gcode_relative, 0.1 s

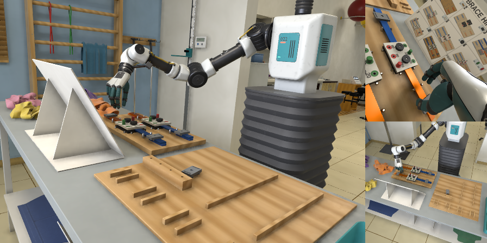R 575 -442 95, 0 0 -100, 84 54 0, 43, tips 15 18 124, 24 75 125, 7 76 125, -10 40 66, -21 39 60. Base. Camera 1083 586 315, -62 -75 -24, -78 63 7

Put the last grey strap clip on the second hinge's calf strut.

G91 G1 X-2.3 Y6.5 Z0.1 A-0.1 B-0.1 C4.1 S42.6
